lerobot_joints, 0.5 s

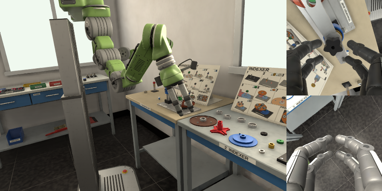R joints 70 25 19 86 134 146 168, 316 -696 239, 29 -22 -93, -36 -93 10, 4, tips 18 -10 147, 18 10 147, -18 10 147, -18 -10 147. L joints -17 -1 85 20 46 -132 48, 537 68 191, 1 4 -100, -96 28 0, 47, tips 18 32 147, 18 -32 146, -18 -31 146, -18 31 146. Torso joints 766. Base. Camera 63 -1243 455, 20 94 -26, 97 -23 -8
{"right_j1.pos": 70.0, "right_j2.pos": 25.3, "right_j3.pos": 19.1, "right_j4.pos": 86.0, "right_j5.pos": 133.6, "right_j6.pos": 146.2, "right_j7.pos": 168.2, "right_grip.pos": 3, "right_thumb_x.pos": 18.4, "right_thumb_y.pos": -9.9, "right_thumb_z.pos": 146.7, "right_index_x.pos": 18.4, "right_index_y.pos": 10.3, "right_index_z.pos": 147.0, "right_middle_x.pos": -18.4, "right_middle_y.pos": 10.3, "right_middle_z.pos": 147.0, "right_ring_x.pos": -18.4, "right_ring_y.pos": -9.9, "right_ring_z.pos": 146.9, "left_j1.pos": -16.9, "left_j2.pos": -0.8, "left_j3.pos": 85.0, "left_j4.pos": 20.2, "left_j5.pos": 45.9, "left_j6.pos": -131.9, "left_j7.pos": 48.0, "left_grip.pos": 38, "left_thumb_x.pos": 18.2, "left_thumb_y.pos": 31.8, "left_thumb_z.pos": 146.5, "left_index_x.pos": 18.4, "left_index_y.pos": -31.6, "left_index_z.pos": 146.1, "left_middle_x.pos": -18.4, "left_middle_y.pos": -30.7, "left_middle_z.pos": 146.2, "left_ring_x.pos": -18.4, "left_ring_y.pos": 30.7, "left_ring_z.pos": 146.3, "t1.pos": 765.5, "forward.pos": 0.0, "left.pos": 0.0, "turn_left.pos": 0.0}

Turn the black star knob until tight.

{"right_j1.pos": 70.0, "right_j2.pos": 25.2, "right_j3.pos": 19.4, "right_j4.pos": 85.7, "right_j5.pos": 133.7, "right_j6.pos": 146.2, "right_j7.pos": 168.2, "right_grip.pos": 3, "right_thumb_x.pos": 18.4, "right_thumb_y.pos": -10.1, "right_thumb_z.pos": 146.5, "right_index_x.pos": 18.4, "right_index_y.pos": 9.9, "right_index_z.pos": 146.4, "right_middle_x.pos": -18.4, "right_middle_y.pos": 9.9, "right_middle_z.pos": 146.4, "right_ring_x.pos": -18.4, "right_ring_y.pos": -9.8, "right_ring_z.pos": 147.0, "left_j1.pos": -17.0, "left_j2.pos": -1.0, "left_j3.pos": 86.5, "left_j4.pos": 17.7, "left_j5.pos": 47.9, "left_j6.pos": -132.9, "left_j7.pos": 114.1, "left_grip.pos": 38, "left_thumb_x.pos": 18.2, "left_thumb_y.pos": 32.3, "left_thumb_z.pos": 146.6, "left_index_x.pos": 18.4, "left_index_y.pos": -31.7, "left_index_z.pos": 146.0, "left_middle_x.pos": -18.4, "left_middle_y.pos": -30.6, "left_middle_z.pos": 146.1, "left_ring_x.pos": -18.4, "left_ring_y.pos": 30.6, "left_ring_z.pos": 146.2, "t1.pos": 765.4, "forward.pos": -0.1, "left.pos": -0.2, "turn_left.pos": 0.0}
